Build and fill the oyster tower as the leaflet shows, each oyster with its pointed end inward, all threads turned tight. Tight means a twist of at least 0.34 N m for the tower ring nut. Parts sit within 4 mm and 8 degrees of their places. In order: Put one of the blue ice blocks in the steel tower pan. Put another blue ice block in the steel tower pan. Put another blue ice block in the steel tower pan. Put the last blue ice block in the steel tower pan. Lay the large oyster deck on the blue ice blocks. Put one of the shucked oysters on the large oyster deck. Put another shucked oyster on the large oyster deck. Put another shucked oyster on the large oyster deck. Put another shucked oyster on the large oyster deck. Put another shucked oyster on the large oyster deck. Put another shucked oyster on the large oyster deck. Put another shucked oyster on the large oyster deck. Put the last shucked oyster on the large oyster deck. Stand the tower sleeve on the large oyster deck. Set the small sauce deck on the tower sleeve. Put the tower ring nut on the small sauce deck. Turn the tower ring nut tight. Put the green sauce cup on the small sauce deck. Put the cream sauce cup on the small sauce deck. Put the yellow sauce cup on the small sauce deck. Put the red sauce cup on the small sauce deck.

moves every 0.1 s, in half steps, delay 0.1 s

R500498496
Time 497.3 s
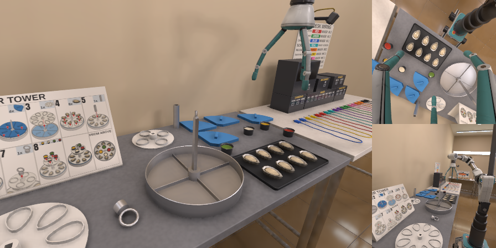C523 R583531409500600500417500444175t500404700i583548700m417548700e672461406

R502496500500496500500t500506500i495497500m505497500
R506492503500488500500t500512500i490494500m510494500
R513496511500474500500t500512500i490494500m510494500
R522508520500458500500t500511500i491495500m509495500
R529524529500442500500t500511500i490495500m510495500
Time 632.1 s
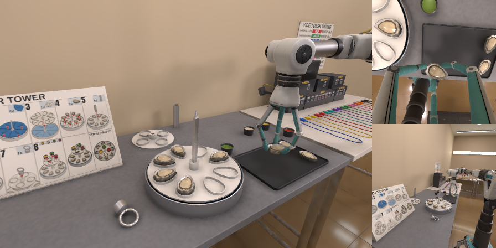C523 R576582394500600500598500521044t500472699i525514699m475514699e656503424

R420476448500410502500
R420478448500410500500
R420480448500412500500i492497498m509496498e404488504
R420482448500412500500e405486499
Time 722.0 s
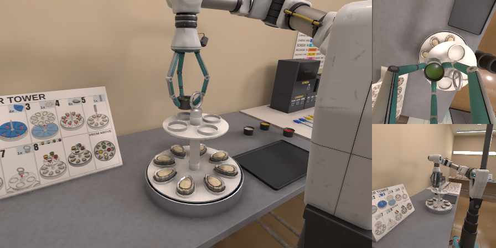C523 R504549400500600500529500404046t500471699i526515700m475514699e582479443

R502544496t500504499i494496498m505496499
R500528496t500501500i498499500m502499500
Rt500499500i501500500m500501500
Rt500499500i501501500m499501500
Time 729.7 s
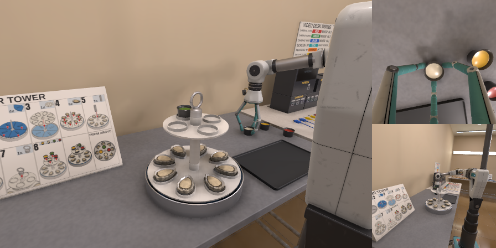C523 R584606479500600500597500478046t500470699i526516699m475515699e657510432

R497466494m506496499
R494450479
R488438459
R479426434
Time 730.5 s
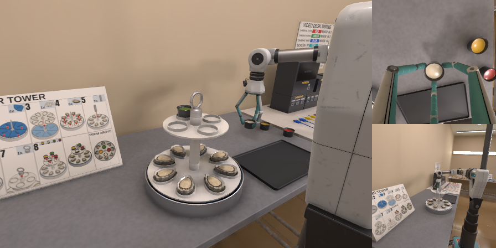C523 R579590466500600501597500478046t500470699i526515699m475514699e661508429

R459418390
R457420390
R455420390
R453420390
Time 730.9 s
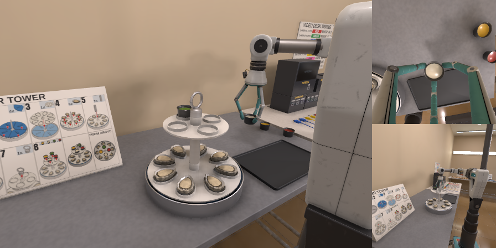C523 R573577449500600501597500478046t500470699i526515699m475514699e659507431

R453422388
R449422389
R447424389
R447426389
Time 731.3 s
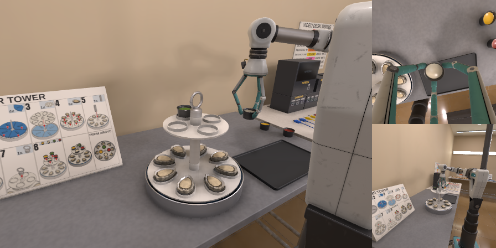C523 R566566433500600501597500477046t500470699i526515699m475514699e652504435

R445428391e431442531
R443428389
R439430390
R437430390
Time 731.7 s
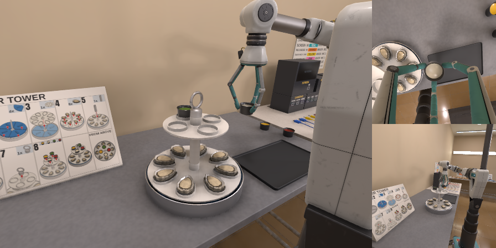C523 R557555416500600500597500478046t500470699i526515699m475514699e638495441

R433434392
R431436392e383432518
R427440393e378430510
R421444393e373428501
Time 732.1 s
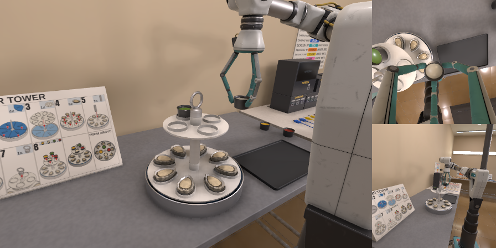C523 R547545400500600500597500478046t500470699i526515699m475514699e618484445

R417450394m505495498e368430491
R409460399
R406472403
R409494419
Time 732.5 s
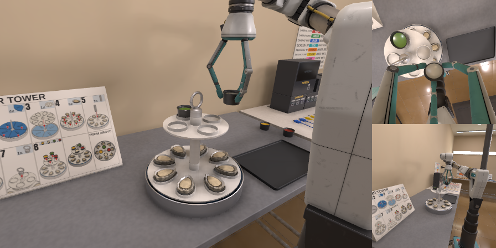C523 R534538385501600500597499478046t500470699i526515699m475514699e595473442

R419514434
R439530456
R461536474
R481530488
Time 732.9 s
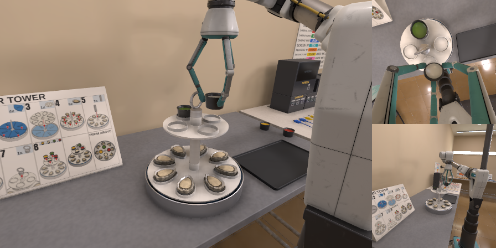C523 R522540375501600500597499477046t500470699i526515699m475514699e581471439

R491520493
R498508496500500502500i494494499m506497499
hold
hold
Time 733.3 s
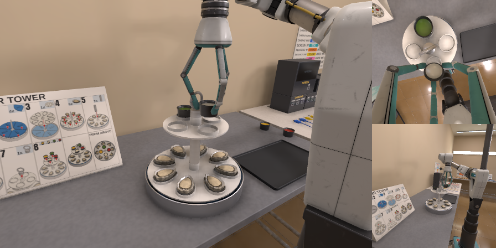C523 R520543374500600500597500478046t500470699i526515699m475514699e579472440

hold
hold
R500498496
R500500496
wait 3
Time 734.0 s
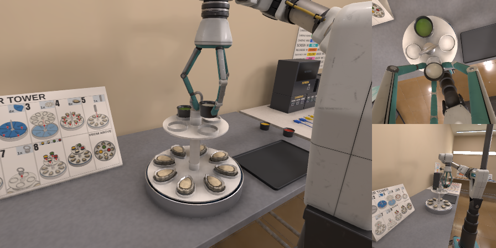C523 R520544374500600500597500478046t500470699i527515700m476514699e579472440

hold
R500512496500500498500i493495498m505495499
R499528494
R499544494e492518503
R499552494500500498500
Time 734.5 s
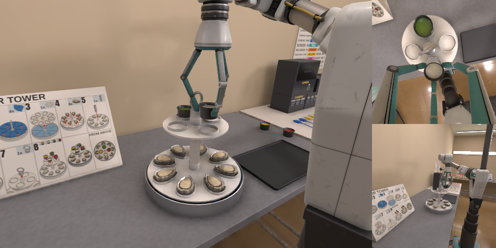C523 R520546374501600500597499477046t500470699i526515699m475514699e578474440

R500550496
R500542496t500504500i495497499m504497499
R500528496t500501500i498499500m501499500
Rt500499500i501500500m499500500
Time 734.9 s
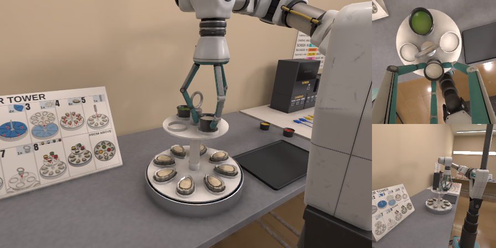C523 R520554374501600500597499478047t500470700i526515699m475514699e577477441

Ri501500500m499501500
Rt500498500i502501500m498501500
R500500498t500498500i502501500m498502500
Rt500495500i504503500m494503500
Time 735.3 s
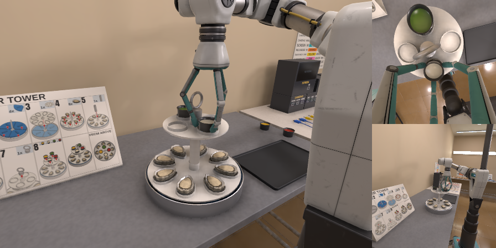C523 R520555374501600500597499478051t500468699i528516700m473515700e576477441

Rt500496500m495503500
hold
hold
Ri501500500m500501500
